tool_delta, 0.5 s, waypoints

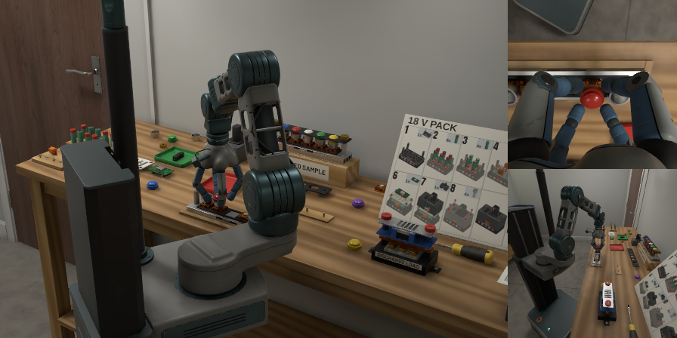R -97 804 1664, 0 100 0, -19 0 98, 42, tips 0 -30 157, 31 0 158, 0 31 158, -30 0 158. Base. Camera 875, 0 40 92, 100 0 0

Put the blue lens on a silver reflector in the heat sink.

R531535472500500500518t500491500i509500500m500509500r491500500 B500500500
